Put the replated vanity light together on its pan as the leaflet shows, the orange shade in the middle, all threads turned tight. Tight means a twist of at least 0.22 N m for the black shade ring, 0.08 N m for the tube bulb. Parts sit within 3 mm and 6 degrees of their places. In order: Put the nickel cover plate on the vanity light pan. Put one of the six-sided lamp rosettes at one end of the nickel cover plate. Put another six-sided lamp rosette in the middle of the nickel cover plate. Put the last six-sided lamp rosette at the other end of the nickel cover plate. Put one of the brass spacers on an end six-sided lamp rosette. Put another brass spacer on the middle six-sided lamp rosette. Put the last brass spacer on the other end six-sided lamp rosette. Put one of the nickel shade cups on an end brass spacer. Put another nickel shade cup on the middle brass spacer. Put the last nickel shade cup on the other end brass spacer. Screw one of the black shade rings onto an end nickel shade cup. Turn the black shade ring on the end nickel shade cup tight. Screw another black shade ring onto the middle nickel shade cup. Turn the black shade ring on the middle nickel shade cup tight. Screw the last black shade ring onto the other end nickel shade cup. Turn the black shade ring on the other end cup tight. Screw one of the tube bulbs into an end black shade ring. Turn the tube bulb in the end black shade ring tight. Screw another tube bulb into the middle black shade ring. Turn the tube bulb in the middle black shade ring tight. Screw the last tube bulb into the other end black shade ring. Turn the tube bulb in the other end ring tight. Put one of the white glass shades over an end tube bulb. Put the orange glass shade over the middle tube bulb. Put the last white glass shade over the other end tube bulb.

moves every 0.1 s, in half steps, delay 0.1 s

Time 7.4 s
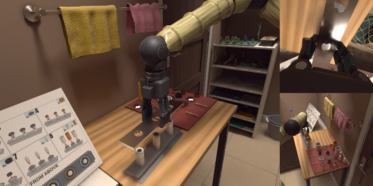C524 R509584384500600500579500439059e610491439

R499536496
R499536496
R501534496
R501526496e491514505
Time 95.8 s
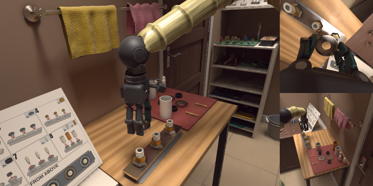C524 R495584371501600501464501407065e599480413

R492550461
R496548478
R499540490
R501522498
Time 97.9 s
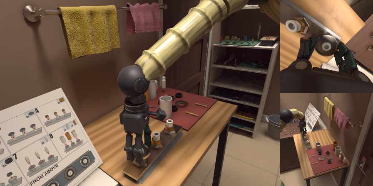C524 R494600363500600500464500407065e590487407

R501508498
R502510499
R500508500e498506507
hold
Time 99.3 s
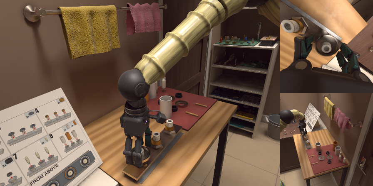C524 R494602363501600500464500407080e589488408

R516426526500510500500e540466515
R527426548500518500500e554460528
R538440570500524500500e562460534
R546458582500528500500e563464537
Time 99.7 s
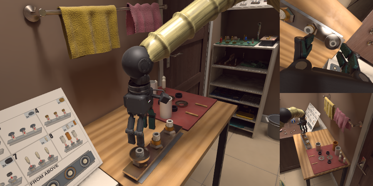C524 R498587371500600500455500411080e598481411

R549474588500532500500e562470540
R551486593499532498500e560474538
R553496595499532498500e557480535
R551500593502534499500e556482533
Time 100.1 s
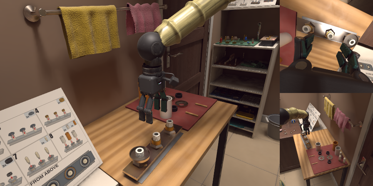C524 R509582391500600499435499424080e612474420

R551500593502534499500
R553500593499532498500
R552500591499532498500e553488530
R553500593502534499500e552490528
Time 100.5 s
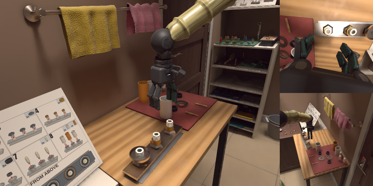C524 R520582411500600499418499443080e625470427

R551498593502532499500e552492526
R553500593502532499500e549494525
R551502593502532499500
R550504591501532498500
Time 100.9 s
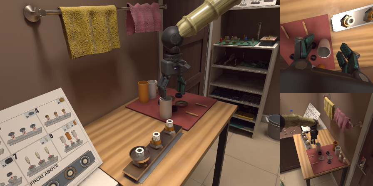C524 R532583432499600500406499466080e637468434

R549510586499532498500e537500520
R546516582500530500500e534506523
R542526577502526499500e523508522
R537536568502524499500e514510519
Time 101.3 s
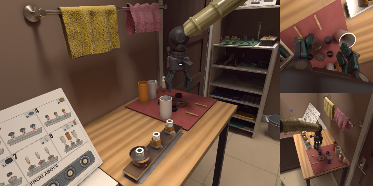C524 R542586452500600499401499489080e646468439

R531546555502520499500e503512518
R526554544502516499500e495516518
R518560532502512499500e486518517
R512560519502508499503
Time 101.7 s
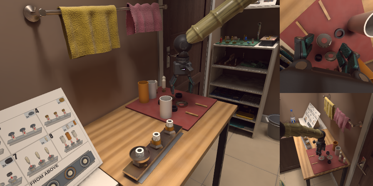C524 R549596464500600500400500503080e647472444

R504552507
R501540502500500500500
R500522500
R500506500
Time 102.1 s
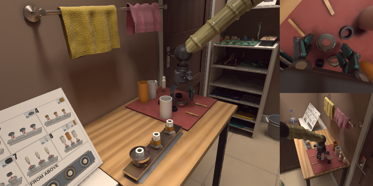C524 R550607465500600499400500506083e643475446

hold
hold
hold
hold
hold
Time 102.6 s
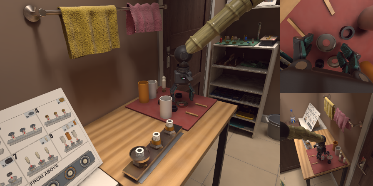C524 R550607466500600500400500506083e643476446

hold
hold
R501514502
R501530502
R501534502e486516510
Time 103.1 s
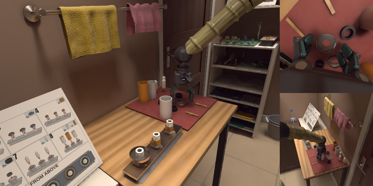C524 R550609466500600500400500506083e642476447

R500526500e490514509
R500514500e495506504
Re498502501
R499498498
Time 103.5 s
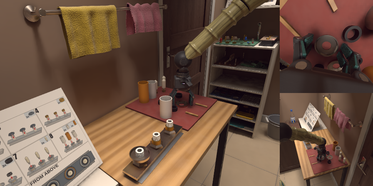C524 R550614466500600500400500506083e640479448

R499498498500500500472
hold
hold
hold
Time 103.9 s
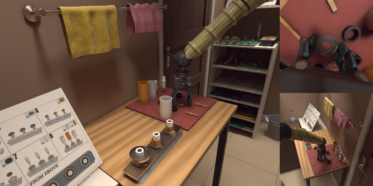C524 R550614466500600500400500506066e640479448

hold
hold
R500472500
R499442498
R495414489e532468480
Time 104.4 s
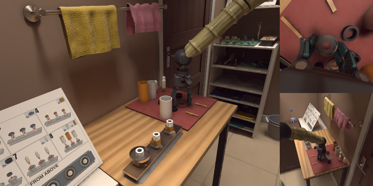C524 R550610466500600500400500506066e641478447

R489402478e532464474
R480406460e519464465
R471418440e504466459
R460434422e486470454
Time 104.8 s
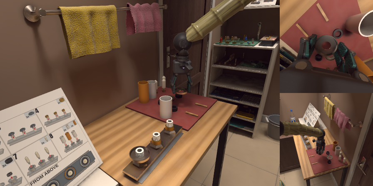C524 R547590459500600500400500505066e647470441

R455454413e474476454
R453476406e463480453
R452490402e455486453
R449500400e451492454
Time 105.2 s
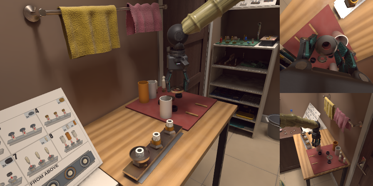C524 R537582440500600500400500505066e642464431

R450508402e449496455
R452514404e446500453
R452516402e444502452
R450518402e443504450
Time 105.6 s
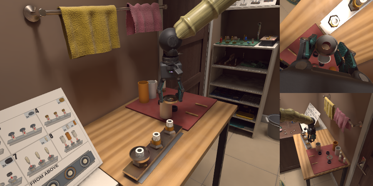C524 R526584418501600500400501505066e630463419

R450516402e445506450
R452516402e447508449
R453518406e447512447
R458522415e450514452
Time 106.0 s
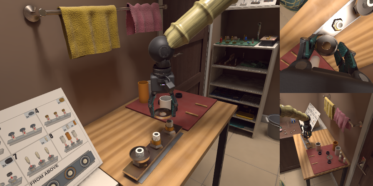C524 R515588396501600500400501505066e617464408

R464526429e457516461
R478532454e466516477
R489532478e477514492
R496520495e489508499
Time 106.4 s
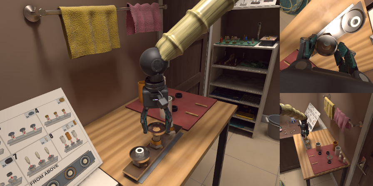C524 R509594383501600500400501506066e607467398

Re498502501
hold
hold
hold
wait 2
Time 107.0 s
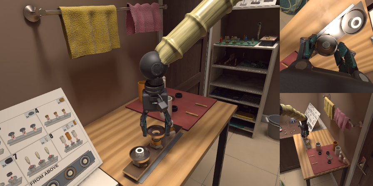C524 R509596383500600500400500505066e605468398

hold
R500502500
R500506500
R501508498
R501510498
R500510500
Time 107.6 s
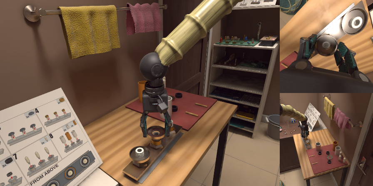C524 R509597383500600500400500505066e605469398

R500510500
R500510500
R500510500
R500510500
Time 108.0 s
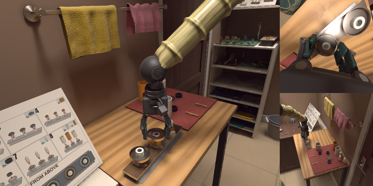C524 R509599383500600500400500506066e604470398

R500510500
R500510500
R502510499
R502506499
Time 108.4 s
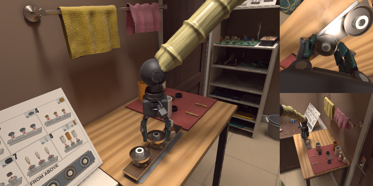C524 R509602383500600499400500506066e602471398

R500498500
hold
hold
hold
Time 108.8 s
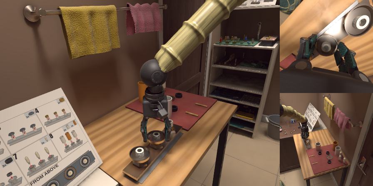C524 R509602383500600500400500506066e602471398

hold
hold
R499500498500500500514
hold
hold
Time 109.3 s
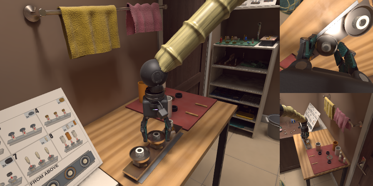C524 R509602383500600500400500506066e602471398

R502498499
hold
hold
hold
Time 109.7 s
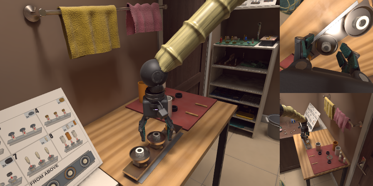C524 R509602383500600500400500506080e602470398

hold
R500500500
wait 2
R502474506
R505450517500502500500
R514442546501508502500
R521454575500512500500e544482535
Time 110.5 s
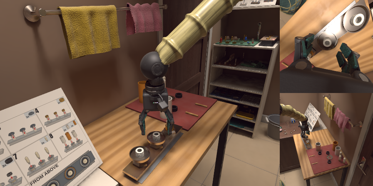C524 R510595386500600500400500507080e606468398

R524470595500514500500e540490549
R527488605500516500500e533496548
R527494605500516500500e530500545
R529496604501514498500e528504544
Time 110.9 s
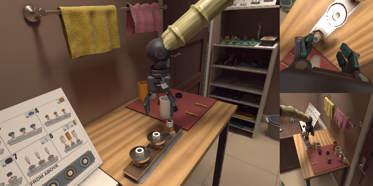C524 R515589407499600499402500518080e615465407

R529496604501514498500e528504544
R528498607502516499500e528506544
R527498605502516499500
R529496602500516500500
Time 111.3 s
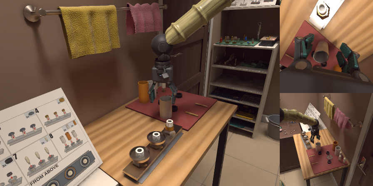C524 R521589430500600500404500529080e621466418

R527496605500516500500e525510541
R528498607502516499500e523512541
R529500604502516499500e520514540
R528502600502514499500e518516539
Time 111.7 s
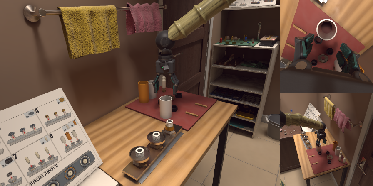C524 R527588454500600499409500541080e627469427

R527508596502514499500e513520538
R523518591502514499500
R520532580502512499500
R518544566502510499500
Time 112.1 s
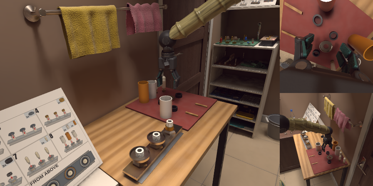C524 R533591475500600499414500551080e630473436

R514554548500508500500
R509560531500504500503e490530528
R504554513e489524520
R501542504e488518510
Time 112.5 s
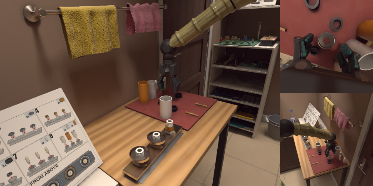C524 R536603485500600499416501555083e628480443

R499520498502500501500e494508502
hold
hold
hold
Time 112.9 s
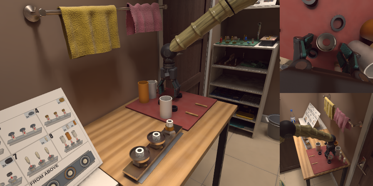C524 R536607485500600500416500555083e627483444

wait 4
R500500500
hold
hold
R499514498
R499530498
R500534500
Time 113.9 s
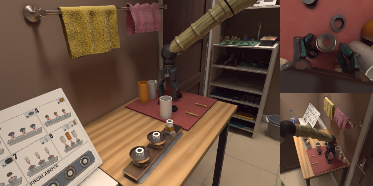C524 R536609485500600500416500554083e626483444

R500526500
R502512499
hold
hold
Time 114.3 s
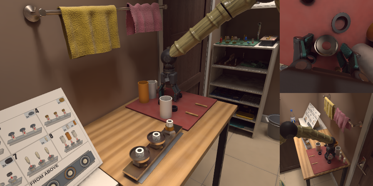C524 R536614485500600500416500555083e624485445

R500500500500500500472
hold
hold
R499498498
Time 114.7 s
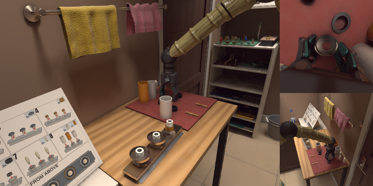C524 R536614485500600500416500554067e624485445

hold
hold
hold
R499474498
R498448494
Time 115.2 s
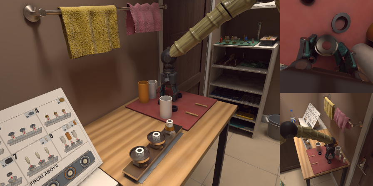C524 R536614485500600500416500554066e624485445

R498424480500498500500e524466482
R495416462500496500500e526460475
R491420442500492500500e521456465
R488432424499490498500e513458459
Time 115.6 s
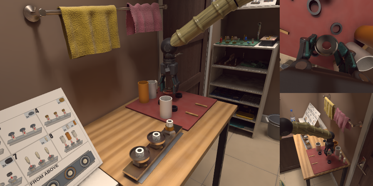C524 R535598479499600500415499553066e629478441

R486448412499488498500e508462458
R485460407500486500500e504466457
R485472402498486501500e500472458
R484480398498486499500e496476459
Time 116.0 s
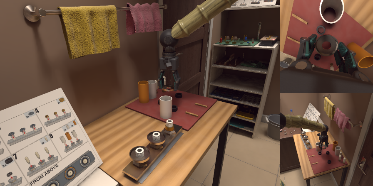C524 R532587460500600501410500544066e631469431

R484486398499486498500e492478461
R484490398500486500500
R486490398498486501500
R485490396498486501500e490484461
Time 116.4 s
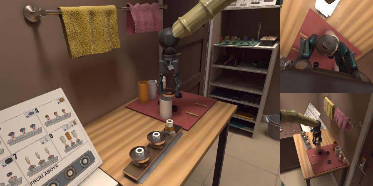C524 R529584437500600501406500534066e629464421

R484494398498486501500e490488466
R484498405498486501500e485492465
R486508412498488501500e482496468
R489520422500490500500e477500471
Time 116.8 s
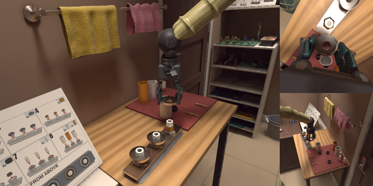C524 R525584415500600500403500524066e627460412

R492536440500492500500e471506481
R494546458498494501500e470512490
R496544478498496501500
R500536492
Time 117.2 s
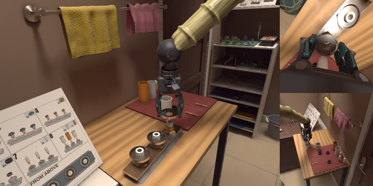C524 R524592403500600500402500518066e620461407

R501520498
hold
hold
hold
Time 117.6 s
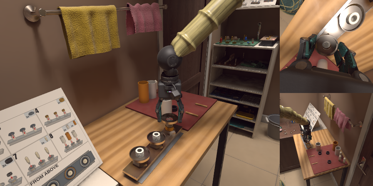C524 R524596403500600500402500518066e618463406

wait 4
R500502500
R500506500
R500510500
R500510500
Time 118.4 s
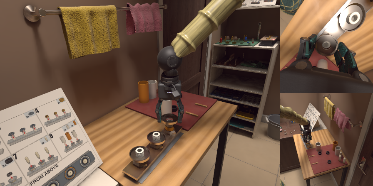C524 R524597403500600500402500518066e617463407

R500510500
R500510500
R499514498
R499512498
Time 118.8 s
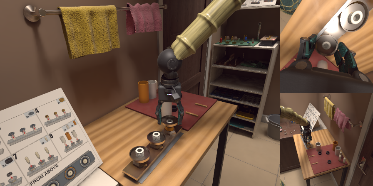C524 R524599403500600500402500518066e616464407

R500508500
R500510500
R500510500
R500510500
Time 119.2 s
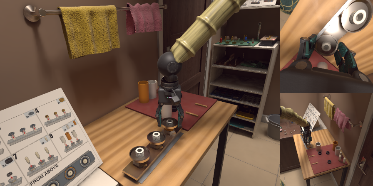C524 R524602403500600500402500518066e615465407

R499506498
hold
R500500500
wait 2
R500500500500500500514
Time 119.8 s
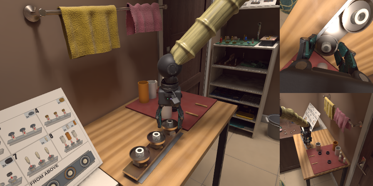C524 R524603403500600500402500518066e614465406

hold
hold
hold
hold
